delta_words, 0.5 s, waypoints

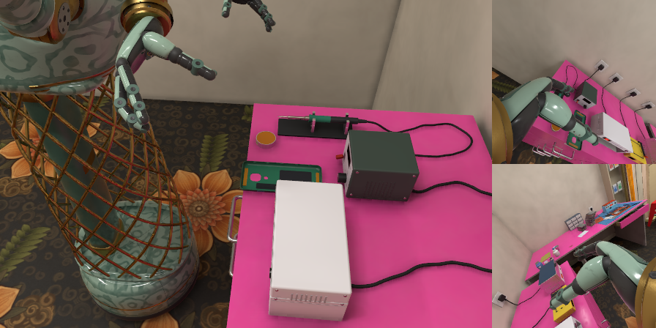R -80 302 395, 69 32 -65, -70 12 -70, 81, tips 13 -10 103, 18 89 104, 3 90 105. L 4 401 758, 25 27 -93, -85 -40 -34, 81, tips 13 10 103, 18 -89 104, 3 -89 105. Camera 664, 0 73 69, 100 0 0

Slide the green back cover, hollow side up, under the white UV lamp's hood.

R left 1 down 19 away 1 tipaway 0 L left 1 down 19 tipaway 0
